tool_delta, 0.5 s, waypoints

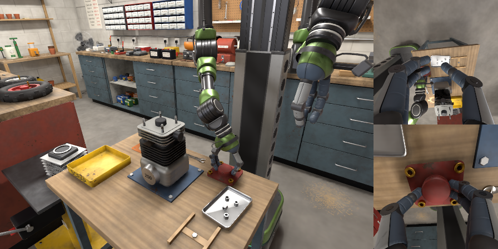R 130 518 669, 0 100 -1, -80 1 60, 49, tips 0 -33 145, 12 33 146, -12 32 146. L 249 200 426, 0 100 -1, -75 0 -66, 21, tips 0 19 145, 12 -19 146, -12 -18 147. Base. Camera 549, -2 44 90, 100 4 0

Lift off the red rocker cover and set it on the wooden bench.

R500500505500500500506t500498500i500503500m500503500 L500500500500500500501t500500500i500500500m500500500 B500500500
